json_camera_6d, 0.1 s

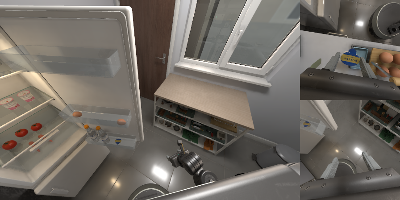R 153 358 657, -20 32 93, 90 -31 30, 73. L -749 687 320, 11 59 80, 84 37 -39, 59. Base. Camera 975, 0 -72 -70
{"right": {"position": [0.153, 0.358, 0.657], "rotation": [-0.384, -0.895, 0.225, 0.902, -0.312, 0.299], "gripper": 0.073}, "left": {"position": [-0.749, 0.687, 0.320], "rotation": [0.525, -0.718, 0.458, 0.843, 0.366, -0.393], "gripper": 0.059}, "base": [0.000, 0.000, 0.000]}

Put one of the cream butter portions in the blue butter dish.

{"right": {"position": [0.154, 0.358, 0.657], "rotation": [-0.384, -0.896, 0.224, 0.902, -0.312, 0.299], "gripper": 0.073}, "left": {"position": [-0.736, 0.734, 0.298], "rotation": [0.586, -0.657, 0.474, 0.806, 0.414, -0.423], "gripper": 0.059}, "base": [0.000, 0.000, 0.000]}
